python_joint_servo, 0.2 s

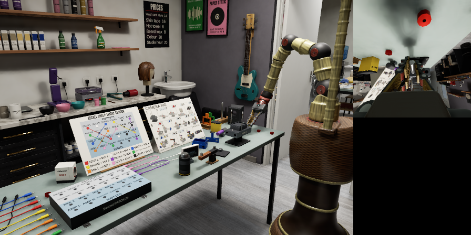R joints 22 20 44 99 62 56 19, 481 37 78, 8 76 -64, -99 10 -1, 13. Torso joints 238. Base. Camera -264 1743 629, 62 -74 -27, -77 -64 -1
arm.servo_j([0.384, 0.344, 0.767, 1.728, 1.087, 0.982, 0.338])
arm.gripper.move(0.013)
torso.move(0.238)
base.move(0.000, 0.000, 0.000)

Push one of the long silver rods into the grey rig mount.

arm.servo_j([0.366, 0.343, 0.774, 1.731, 1.110, 0.979, 0.333])
arm.gripper.move(0.007)
